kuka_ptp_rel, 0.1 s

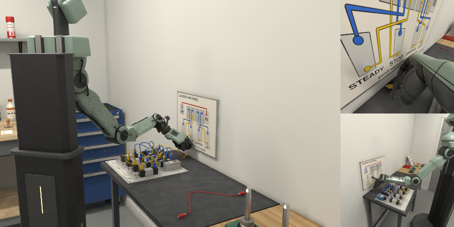R joints 19 37 61 -41 -74 104, 740 -364 45, 45 -19 -87, -35 -94 2, 12, tips 22 34 129, 23 79 130, 8 53 90, -13 48 80. Torso joints 668. Base. Camera -1187 -768 651, 95 24 -19, 25 -97 0

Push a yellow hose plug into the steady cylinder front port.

PTP_REL {A1 0.03, A2 0.22, A3 -1.95, A4 -0.25, A5 1.16, A6 1.40}
GRIP(12.9)
